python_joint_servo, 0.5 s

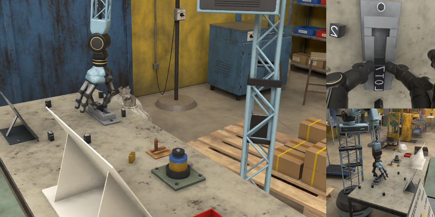R joints -22 70 1 104 13 3 -40, 599 230 59, 3 4 -100, 66 75 5, 16, tips 0 -22 176, 30 95 176, 0 17 178, -30 95 176. Torso joints 868. Camera -113 1720 651, 25 -90 -35, -96 -27 0
arm.servo_j([-0.379, 1.219, 0.014, 1.823, 0.231, 0.054, -0.699])
arm.gripper.move(0.016)
arm.move_thumb(0.000, -0.022, 0.176)
arm.move_index(0.030, 0.095, 0.176)
arm.move_middle(0.000, 0.017, 0.178)
arm.move_ring(-0.030, 0.095, 0.176)
torso.move(0.868)

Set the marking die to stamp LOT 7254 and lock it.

arm.servo_j([-0.378, 1.203, 0.015, 1.837, 0.229, 0.055, -0.698])
arm.gripper.move(0.020)
arm.move_thumb(0.000, -0.024, 0.175)
arm.move_middle(0.000, 0.019, 0.177)
arm.move_ring(-0.030, 0.096, 0.176)
